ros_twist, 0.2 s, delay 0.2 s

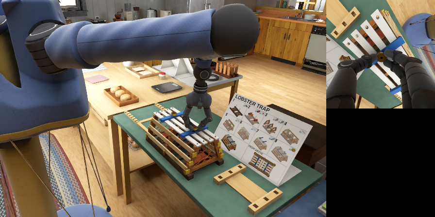R 632 -265 980, -3 2 -100, -86 52 3, 16, tips 0 -21 176, 15 19 177, -15 18 178. Camera 96 -1127 1575, 35 82 -45, 92 -39 1

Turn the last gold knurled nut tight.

twist: {linear: {x: -0.001, y: -0.002, z: -0.001}, angular: {x: 0.01, y: 0.00, z: -1.81}}
gripper: {position: 0.001}
thumb: {thumb_x: 0.000, thumb_y: 0.000, thumb_z: 0.000}
index: {index_x: 0.000, index_y: 0.000, index_z: 0.000}
middle: {middle_x: 0.000, middle_y: 0.000, middle_z: 0.000}
